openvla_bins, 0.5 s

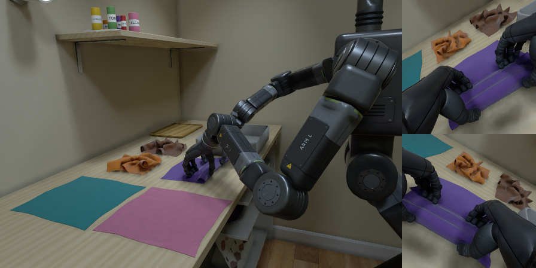R 48 103 1135, -7 100 -1, -95 -6 31, 50, tips 16 13 125, 21 77 126, 4 79 126, -13 77 122, -28 80 109. L 5 128 1034, 14 88 45, 88 10 -47, 46, tips 15 -14 125, 21 -74 125, 4 -77 126, -13 -75 122, -28 -81 109. Base. Camera 1191, -2 -97 -24

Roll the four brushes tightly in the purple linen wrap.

129 128 128 128 127 129 75 128 129 127 128 127 127 128 130 128 128 126 128 128 125 128 129 128 127 128 128 128 73 128 127 127 128 128 127 128 126 127 128 130 128 128 132 128 128 128 128
